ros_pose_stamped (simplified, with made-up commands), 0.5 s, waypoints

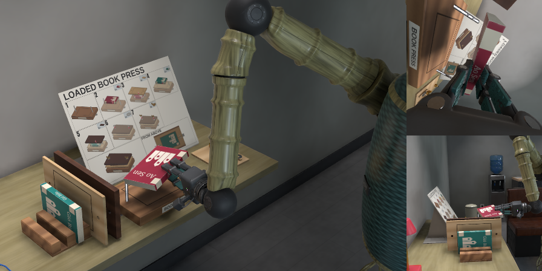R 698 -191 161, 57 -82 -10, 24 5 97, 18. Camera 629 1368 1139, -1 -87 -49, -100 -1 3
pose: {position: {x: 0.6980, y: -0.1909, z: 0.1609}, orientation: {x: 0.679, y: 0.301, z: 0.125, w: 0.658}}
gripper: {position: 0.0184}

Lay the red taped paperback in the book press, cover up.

pose: {position: {x: 0.6699, y: -0.2073, z: 0.0709}, orientation: {x: 0.685, y: 0.156, z: 0.145, w: 0.696}}
gripper: {position: 0.0000}
